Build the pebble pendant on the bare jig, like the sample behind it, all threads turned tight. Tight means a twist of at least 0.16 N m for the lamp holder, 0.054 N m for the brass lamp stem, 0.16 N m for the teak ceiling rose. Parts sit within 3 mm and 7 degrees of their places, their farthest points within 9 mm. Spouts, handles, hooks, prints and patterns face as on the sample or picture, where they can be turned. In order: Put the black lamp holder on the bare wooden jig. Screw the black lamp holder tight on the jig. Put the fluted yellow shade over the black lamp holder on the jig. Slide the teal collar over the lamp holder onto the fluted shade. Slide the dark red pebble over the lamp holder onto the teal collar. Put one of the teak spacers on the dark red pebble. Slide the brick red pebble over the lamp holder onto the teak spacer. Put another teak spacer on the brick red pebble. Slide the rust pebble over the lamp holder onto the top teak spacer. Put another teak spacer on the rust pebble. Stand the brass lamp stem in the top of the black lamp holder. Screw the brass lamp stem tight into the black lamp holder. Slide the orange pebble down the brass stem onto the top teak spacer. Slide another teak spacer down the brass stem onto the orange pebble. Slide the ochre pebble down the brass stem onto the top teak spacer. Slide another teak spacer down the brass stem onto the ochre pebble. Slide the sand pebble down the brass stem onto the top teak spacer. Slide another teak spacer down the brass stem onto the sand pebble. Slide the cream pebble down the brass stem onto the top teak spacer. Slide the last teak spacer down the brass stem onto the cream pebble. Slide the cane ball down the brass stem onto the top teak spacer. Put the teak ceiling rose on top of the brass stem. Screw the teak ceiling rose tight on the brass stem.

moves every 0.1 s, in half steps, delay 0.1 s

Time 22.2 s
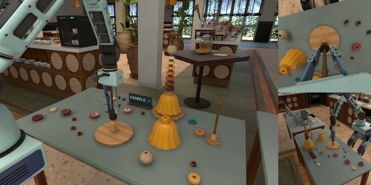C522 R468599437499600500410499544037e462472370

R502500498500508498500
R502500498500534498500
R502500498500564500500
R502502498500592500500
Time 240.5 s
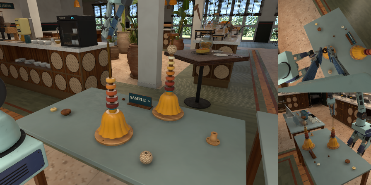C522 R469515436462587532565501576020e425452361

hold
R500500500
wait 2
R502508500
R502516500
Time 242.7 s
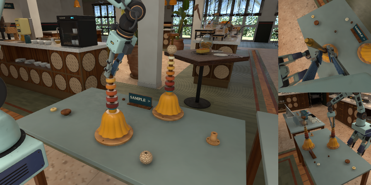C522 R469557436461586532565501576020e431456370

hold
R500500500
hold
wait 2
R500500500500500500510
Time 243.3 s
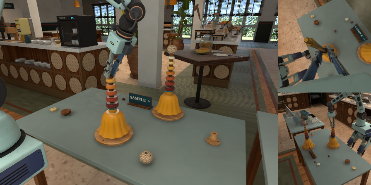C522 R469557436461587532565501576020e431456370

R500500500500500500509
hold
R500500500
R500496502500500500512
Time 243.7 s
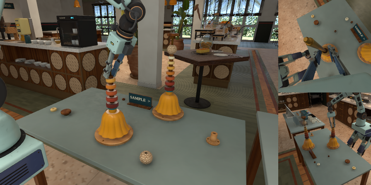C522 R469557436461587532565501576029e431456370

R496482502
R489464507
R476442517
R457434527
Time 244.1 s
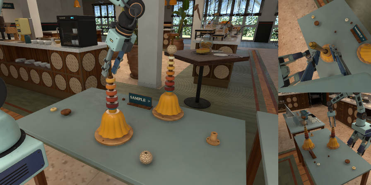C522 R468551437462587532565501576041e428454367

R434444538
R417468548
R404498555
R396522558
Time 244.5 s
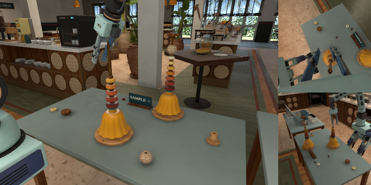C522 R453542446462587532565501576041e421452363

R400538556500498502500
R401550553502496502500
R407558551502494500500
R407566551500492500504
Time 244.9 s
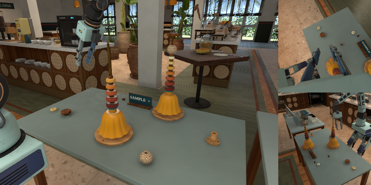C522 R431551458461587531563501577041e418453368

R409570551500490502500
R413574550502488502510
R415576548502488502500e487528566
R417576548502488502516
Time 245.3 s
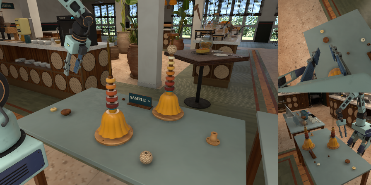C522 R411566469458586528557502582042e417458381

R419578547502488502500
R419582547502488502504
R421584547502486500500
R423586547502486500500
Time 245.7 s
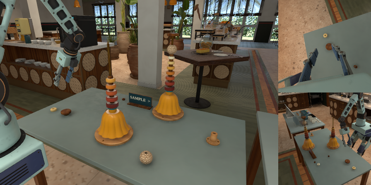C522 R393583478455586524549502587060e414468397

R427586549502488502500
R427590549502488502500e478572573
R431588548502490502500e473578567
R437586545502492502500
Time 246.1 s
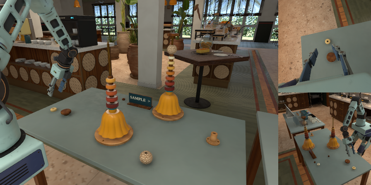C522 R377602488452586519540502592060e409483413

R451578544
R464562536502498500500
R481540524
R494522515
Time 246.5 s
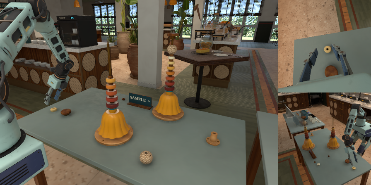C522 R367617496451585517537502593060e406497421

R499510508
hold
hold
hold
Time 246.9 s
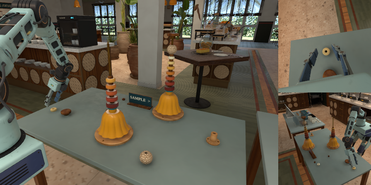C522 R366619498451585518537501593060e406498422

hold
R500512500
R500524500
R500538500
R500542500
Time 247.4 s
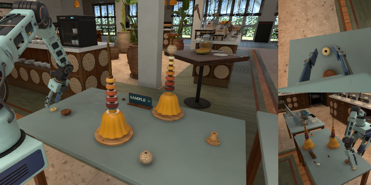C522 R366623498451585518537502593060e406501423

R502536500
R502524500
hold
R500504500
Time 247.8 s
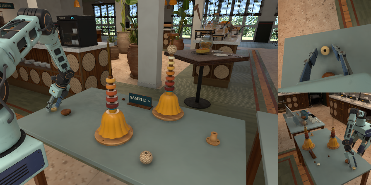C522 R366630498451585518537502593060e407505425

hold
R500500500500500500467
hold
hold
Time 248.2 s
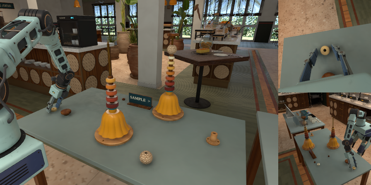C522 R366630498451585518537502593049e407506425

hold
hold
hold
hold
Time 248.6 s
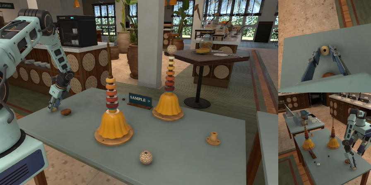C522 R366630498451585518537501593036e407505425

hold
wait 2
R498484500
R500464498
R511434491e495448476
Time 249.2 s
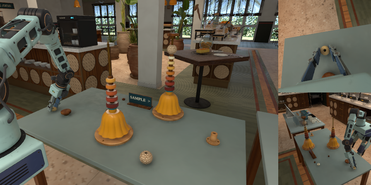C522 R366626498451585518537501593036e407503424

R526412481e502428464
R539398473e511420454
R549392470e518418448
R554392466e518422444
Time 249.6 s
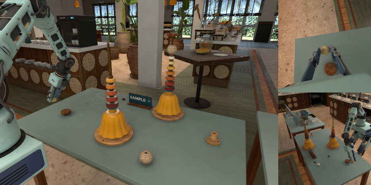C522 R374605493451585519538501593036e409486414

R558392463
R560398463
R564400463
R566400460
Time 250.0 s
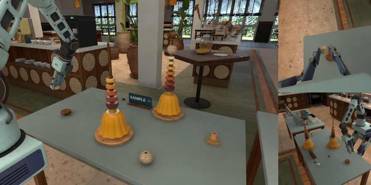C522 R387583485451585519538501593036e414471401

R566402458
R570402458
R572404458
R572408458
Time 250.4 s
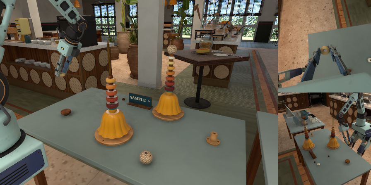C522 R401561476451585519537501593036e417461387

R573410455e506474449
R577412455e505478453
R579412455
R583416452
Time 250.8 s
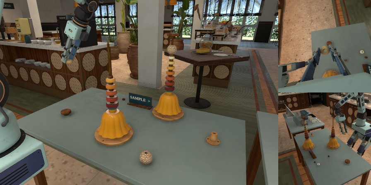C522 R417542467451585519537501593036e419456376

R585420450
R587426450
R589430450
R596434445
